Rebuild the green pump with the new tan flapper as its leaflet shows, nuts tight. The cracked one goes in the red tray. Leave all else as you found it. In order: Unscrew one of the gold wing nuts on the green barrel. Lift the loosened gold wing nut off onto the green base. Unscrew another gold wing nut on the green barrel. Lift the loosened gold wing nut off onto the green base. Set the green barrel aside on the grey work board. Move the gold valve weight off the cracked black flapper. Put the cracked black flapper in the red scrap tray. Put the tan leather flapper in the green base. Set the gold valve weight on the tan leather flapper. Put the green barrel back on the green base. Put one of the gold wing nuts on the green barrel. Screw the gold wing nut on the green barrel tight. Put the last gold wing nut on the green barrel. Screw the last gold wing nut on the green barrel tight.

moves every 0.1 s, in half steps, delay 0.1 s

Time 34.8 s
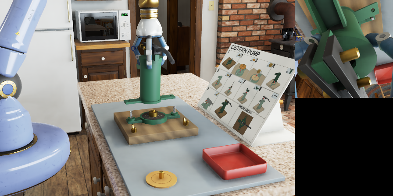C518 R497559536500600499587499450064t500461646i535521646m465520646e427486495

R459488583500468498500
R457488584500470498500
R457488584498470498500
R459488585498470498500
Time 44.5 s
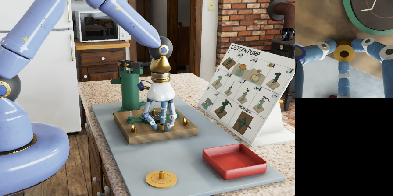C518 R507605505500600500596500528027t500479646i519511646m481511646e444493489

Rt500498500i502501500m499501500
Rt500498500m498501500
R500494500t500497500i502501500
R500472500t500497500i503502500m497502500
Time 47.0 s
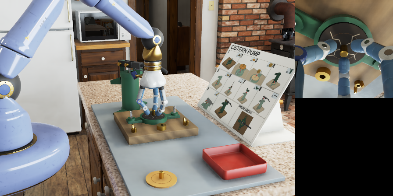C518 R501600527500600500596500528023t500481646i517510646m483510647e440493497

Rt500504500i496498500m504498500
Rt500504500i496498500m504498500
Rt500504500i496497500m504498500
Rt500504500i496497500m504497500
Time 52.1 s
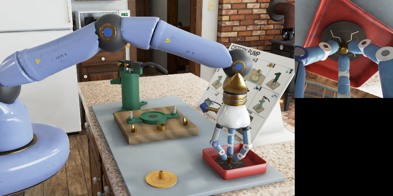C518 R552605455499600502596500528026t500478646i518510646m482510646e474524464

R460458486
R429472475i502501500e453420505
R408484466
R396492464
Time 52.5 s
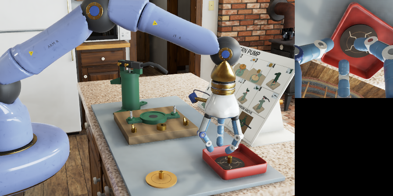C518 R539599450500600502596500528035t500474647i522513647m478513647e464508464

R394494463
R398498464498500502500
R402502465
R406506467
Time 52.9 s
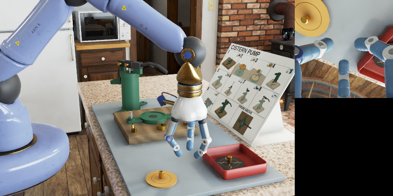C518 R518599443500600501596499528036t500474647i522513647m478513647e450494463

R415512471
R443526479
R469534489
R490526496
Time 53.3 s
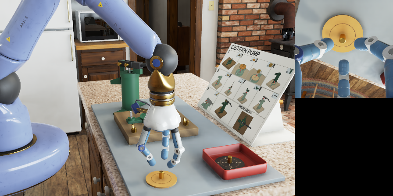C518 R505603438500600501596500528036t500474647i522513647m478513647e445490461

R498510500498500500500
R500500500
hold
hold
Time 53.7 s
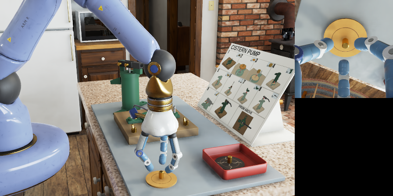C518 R504605438500600500596500528036t500474647i522513647m478513647e445491461

hold
R500512500t500505500i495497500m505497500
R502526502
R504530503t500505500i495497500m505497500
R502524502t500505500i495497500m505497500
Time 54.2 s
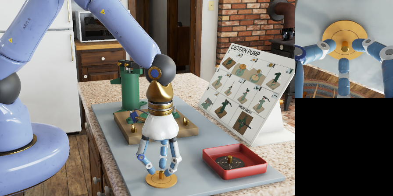C518 R505609438500600500596500528025t500479647i518510647m482510647e448492461

R500512500t500505500i495497500m505497500
R500504500t500505500i495497500m505497500
Rt500505500i495497500m505497500
Rt500505500i495497500m505497500
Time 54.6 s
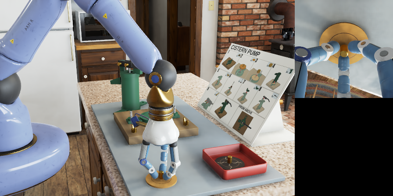C518 R505611438500600500596500528014t500485647i513508647m487507647e449493460

Rt500505500i495497500m505497500
Rt500501499i498499498m503498498
Rt500504498i494496496m507496496
R500496500t500507495i490494493m511494493
R500468500t500509495i488493493m512493493
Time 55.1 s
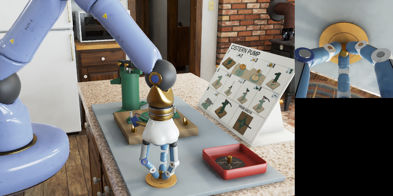C518 R505610438500600500596500528008t500487647i511506647m490506647e449493460

R500440502
R499422508i489494494
R499418522
R497432556
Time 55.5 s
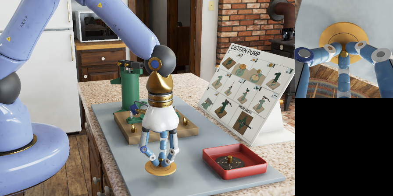C518 R505598440501600500596500528007t500488646i510506646m491505647e440487462

R498454589
R499476613
R497492623
R495498627502500500500
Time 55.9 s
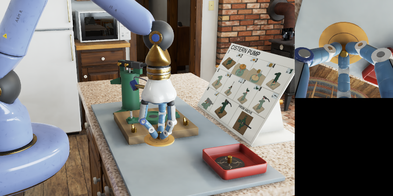C518 R504589459500600499596500528007t500488646i510506646m491505647e435484470

R494500629
R496500629
R496500629
R497498627
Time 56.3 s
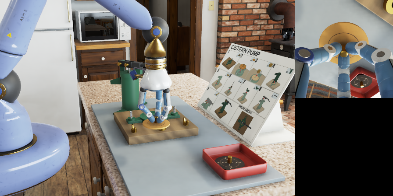C518 R503589486500600499596500528007t500488646i510506646m491505647e434484478

R495498627
R497498627
R496502621
R497510599
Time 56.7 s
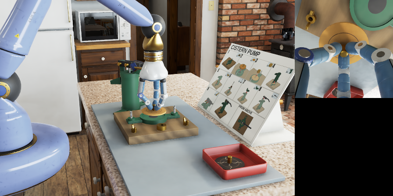C518 R502589513500600499596500528007t500488646i510506646m491505647e436488488

R497522572
R500534540
R500538516
R500526502
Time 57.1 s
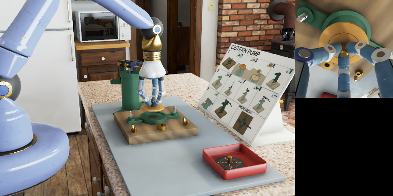C518 R501594527500600500596500528007t500488646i510506646m491505647e439492494

hold
R500500500
hold
R500500500
R502508498498500498500
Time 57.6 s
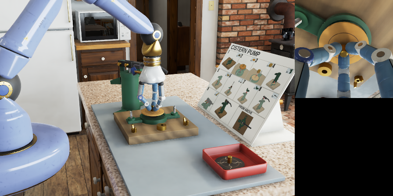C518 R501597527500600500596500528007t500488646i510506646m491505647e440492494

R504514499
R502514500498500498500
R500512500
R500510500
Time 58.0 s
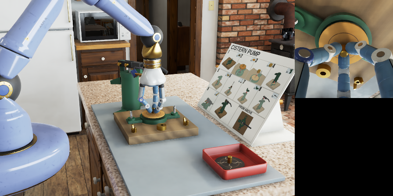C518 R502599527501600499596499528007t500488646i510506646m491505647e440493495

R500510500
hold
hold
Rt500506497i492495496m508495495
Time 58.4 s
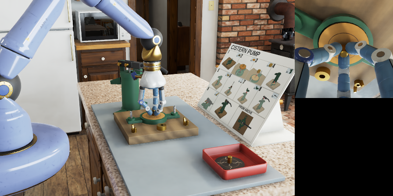C518 R502601527502600499596499528009t500487646i511506646m490506647e441493495

Rt500502499i497498498m503498498
Rt500499500i501500500m499500500
Rt500499500i501501500m499501500
Rt500498500i501501500m499501500
R500498498t500498500i502501500m498501500
R501476496t500494500i505503500m494503500
R504456488t500489500i510506500m490506500
R510462459t500485500i513508500m486508500
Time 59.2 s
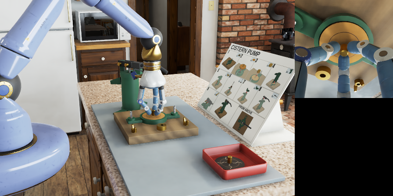C518 R502598526502600499596499528019t500482646i515508647m486508647e439492494

R519484432502500502500t500483500i515509500m485509500e498488475
R523498417t500488500i512507500m488507500
R523504419t500493500
R516520438500500502500m496502500
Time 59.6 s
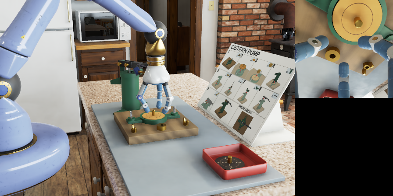C518 R506594512501600500596499528055t500464646i531518647m470518647e440490488

R510534463
R504526486
R501510496
hold
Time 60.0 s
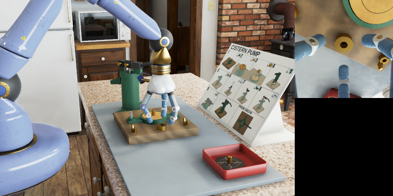C518 R508599505500600500596500528060t500462646i533519647m467519647e443491487

hold
hold
hold
R500512500t500505500i495497500m505497500
R500526500t500511500i490494500m510494500
